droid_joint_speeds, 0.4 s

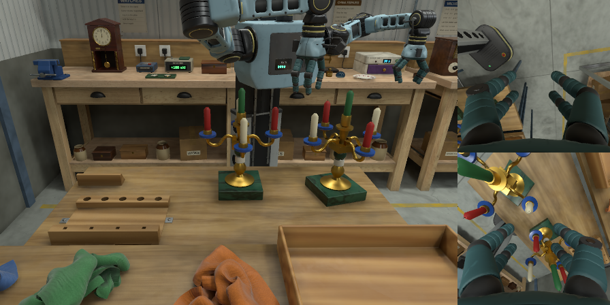R joints 118 47 -94 118 -65 95 -48, 377 -137 366, 0 0 -100, 49 -87 0, 59, tips 18 -37 131, 19 38 131, -19 38 131, -19 -38 131. L joints 75 121 -64 126 -76 96 63, 261 471 312, 0 0 -100, 57 82 0, 52, tips 19 34 131, 19 -34 131, -19 -34 131, -19 34 131. Torso joints 721. Base. Camera 1091 -750 574, -81 41 -42, 45 89 1

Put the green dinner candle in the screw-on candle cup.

[0.00, 0.03, 0.01, 0.01, 0.00, 0.00, -0.02, 0.47, 0.000, 0.000, 0.000, 0.000, 0.000, 0.000, 0.000, 0.000, 0.000, 0.000, 0.000, 0.000, 0.00, 0.00, 0.00, 0.01, 0.00, 0.00, 0.00, 0.53, 0.000, 0.000, 0.000, 0.000, 0.000, 0.000, 0.000, 0.000, 0.000, 0.000, 0.000, 0.000, 0.000, 0.000, 0.000, 0.000]
